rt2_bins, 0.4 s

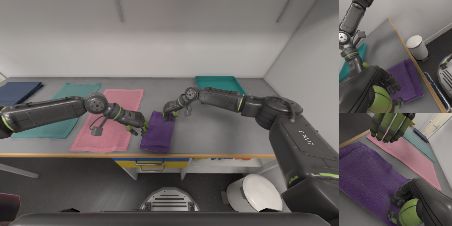R 510 -2 824, 0 1 -100, 15 99 1, 14, tips 15 33 124, 21 61 125, 4 61 125, -12 61 122, -28 64 110. L 378 142 887, 1 -1 -100, -10 100 -1, 13, tips 15 -33 124, 21 -61 125, 4 -61 126, -12 -62 122, -28 -64 109. Base. Head 0 49. Camera 100 1 1348, 66 0 -75, 0 -100 0

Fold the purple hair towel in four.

0 128 128 140 128 128 128 114 128 117 128 128 140 127 129 140 128 128 139 127 128 134 128 129 127 129 128 128 128 156 128 135 128 128 121 128 128 121 128 128 121 128 128 121 128 128 128 128 128 128
